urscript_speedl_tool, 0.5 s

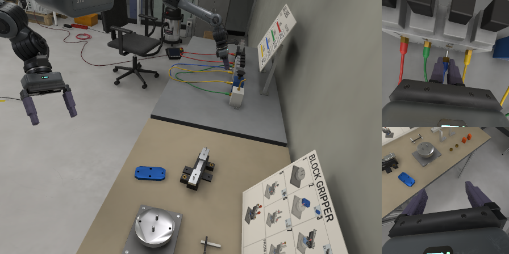R -328 475 589, 42 70 -57, -67 -18 -72, 94. L 321 675 1513, 42 90 -7, -17 0 -99, 15. Base. Camera 1556, 8 62 78, 99 -13 0

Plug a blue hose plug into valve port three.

speedl(in_tool([0.000, 0.000, 0.000, 0.00, 0.00, 0.00]), a=5) # right
rq_move(0) # right
speedl(in_tool([0.000, 0.000, 0.000, 0.00, 0.00, 0.00]), a=5) # left
rq_move(255) # left
set_base([0.000, 0.000, 0.000])
